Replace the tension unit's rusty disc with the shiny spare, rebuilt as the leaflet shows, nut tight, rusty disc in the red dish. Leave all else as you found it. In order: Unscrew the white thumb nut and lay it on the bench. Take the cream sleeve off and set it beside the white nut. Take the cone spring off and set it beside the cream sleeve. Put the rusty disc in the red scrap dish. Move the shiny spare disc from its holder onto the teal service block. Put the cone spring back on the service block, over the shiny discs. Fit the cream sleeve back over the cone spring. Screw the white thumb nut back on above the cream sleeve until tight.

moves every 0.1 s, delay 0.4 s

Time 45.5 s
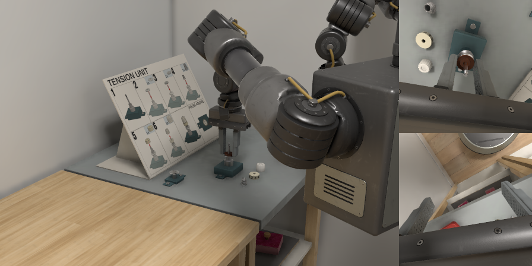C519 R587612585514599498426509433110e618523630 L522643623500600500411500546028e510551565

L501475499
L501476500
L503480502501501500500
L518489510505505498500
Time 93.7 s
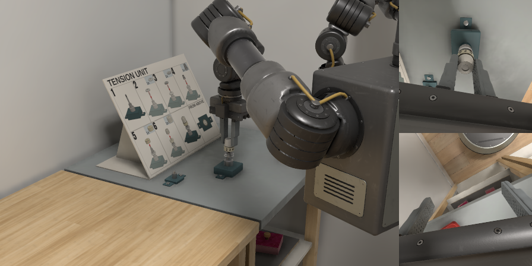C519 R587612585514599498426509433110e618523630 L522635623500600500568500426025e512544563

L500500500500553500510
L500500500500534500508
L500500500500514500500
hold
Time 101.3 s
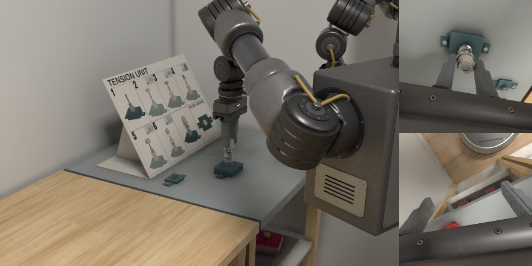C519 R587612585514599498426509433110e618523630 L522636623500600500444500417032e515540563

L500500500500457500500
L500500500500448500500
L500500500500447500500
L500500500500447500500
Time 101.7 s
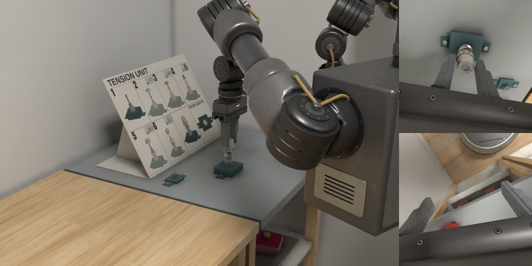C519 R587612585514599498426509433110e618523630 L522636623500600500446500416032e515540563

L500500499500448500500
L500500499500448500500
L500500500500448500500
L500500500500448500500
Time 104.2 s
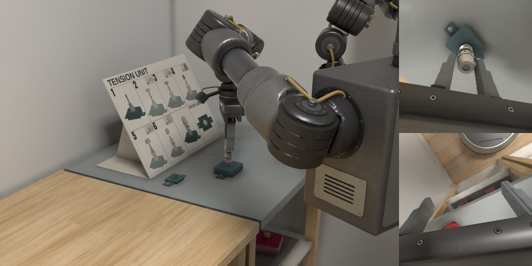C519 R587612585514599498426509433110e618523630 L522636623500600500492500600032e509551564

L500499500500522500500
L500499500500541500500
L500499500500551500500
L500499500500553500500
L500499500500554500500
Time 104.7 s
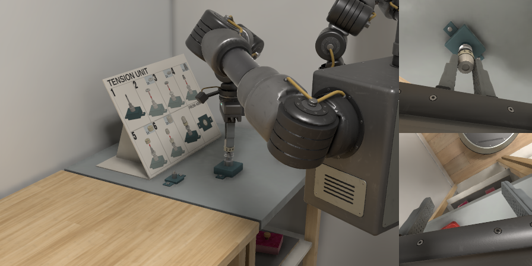C519 R587612585514599498426509433110e618523630 L522636623500600500494500600024e509551564

L500499500500554500500
L500499500500554501500e505494500
L500499500500553501500e502498500
L500499500500553500500e501499500
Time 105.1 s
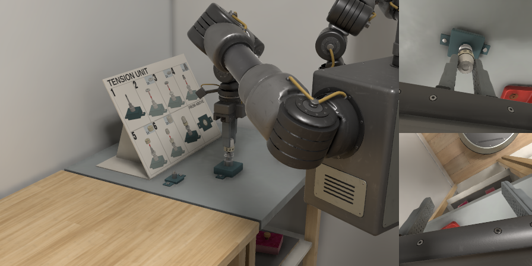C519 R587612585514599498426509433110e618523630 L522636623500600500549500587024e510547564

L500499500500553501500e501500500
L500499500500553501500e502500501
L500499500500553501500e501499500
L500499500500555500500e501499500
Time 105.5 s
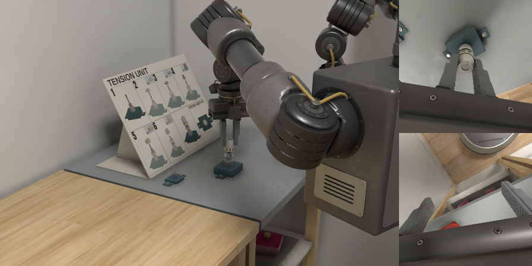C519 R587612585514599498426509433110e618523630 L522636623500600500598500518024e511544563

L501499500500553500500e500500500
L501499500500547500500
L500499499500540500500e500499500
L500499499500537500500
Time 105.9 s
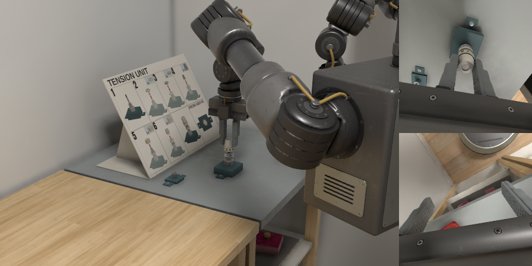C519 R587612585514599498426509433110e618523630 L522636623500600500583500445024e512544563

L500499500500534500500e499501500
L500499500500528500500
L500500500500522500500
L500500500500520500500
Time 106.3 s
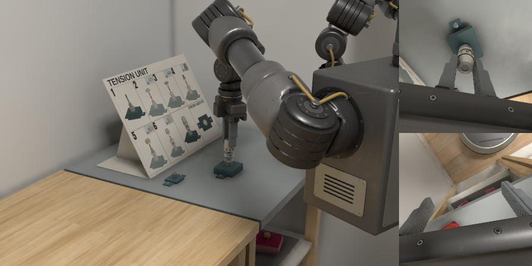C519 R587612585514599498426509433110e618523630 L522636623500600500532500405025e512544563

L500500500500518500500
L500500500500518500500
L500500500500518500500
L500500500500518500500
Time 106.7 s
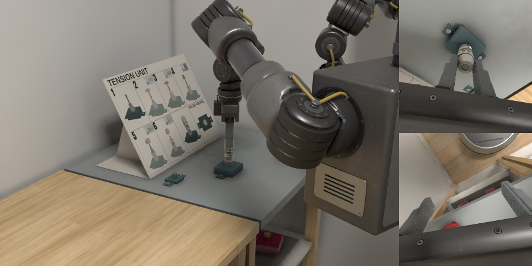C519 R587612585514599498426509433110e618523630 L522636623500600500493500400025e512544563

L500500500500517500500
L500500500500517500500
L500500500500517500500
L501500500500512500500
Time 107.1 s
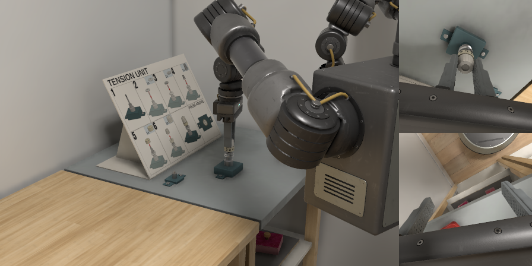C519 R587612585514599498426509433110e618523630 L522636623500600500471500404025e513542563

L500500499500506500500
hold
hold
L500500500500501500521
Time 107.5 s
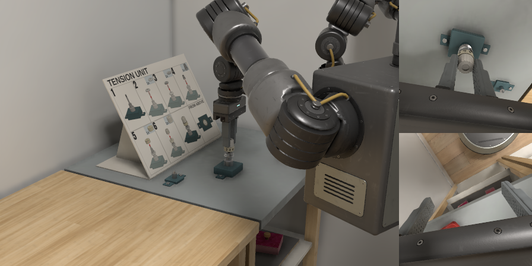C519 R587612585514599498426509433110e618523630 L522636623500600500450500413025e515541563

hold
hold
L500499500500501500500
hold
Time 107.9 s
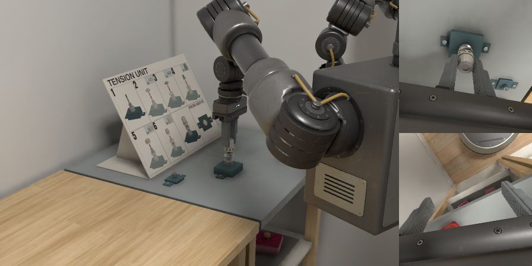C519 R587612585514599498426509433110e618523630 L522636623500600500444500417025e515540563

hold
L500498499500500500514
L500489499
L501477500
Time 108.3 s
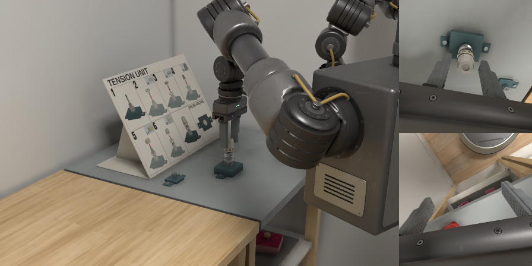C519 R587612585514599498426509433110e618523630 L522636623500600500444500417046e515541563

L502465499
L505459497
L511462493
L517470490
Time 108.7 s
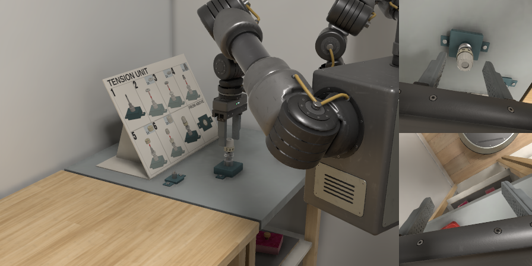C519 R587612585514599498426509433110e618523630 L522633623500600500444500417060e515539562

L520480488
L519488489
L513494493500500500500
L505498497
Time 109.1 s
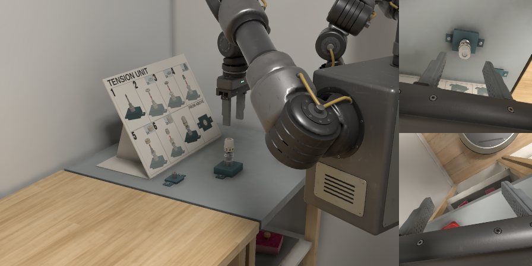C519 R587612585514599498426509433110e618523630 L526617621500600500444500417060e518529558

hold
hold
hold
hold
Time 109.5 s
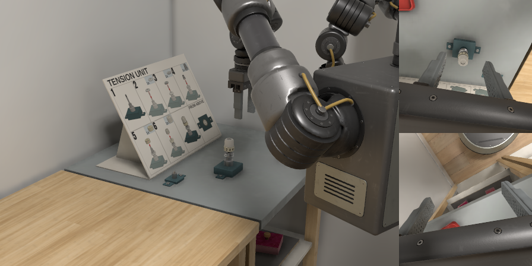C519 R587612585514599498426509433110e618523630 L532612618500600500443500417060e519524555

hold
hold
hold
hold
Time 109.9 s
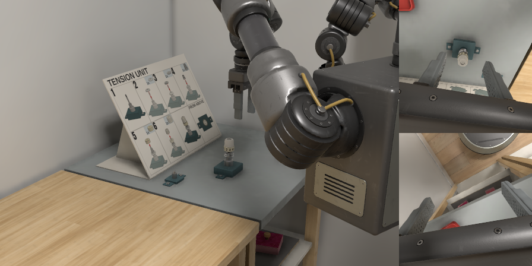C519 R587612585514599498426509433110e618523630 L532613617500600500443500417060e519524555

hold
hold
hold
hold
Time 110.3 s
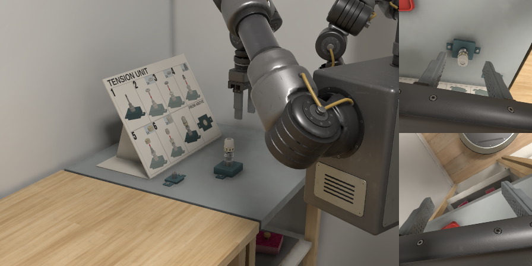C519 R587612585514599498426509433110e618523630 L532613617500600500443500418060e519524555

hold
hold
hold
hold
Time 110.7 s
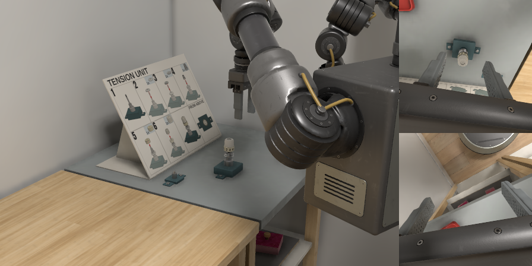C519 R587612585514599498426509433110e618523630 L532613617500600500443500418060e519524555

done
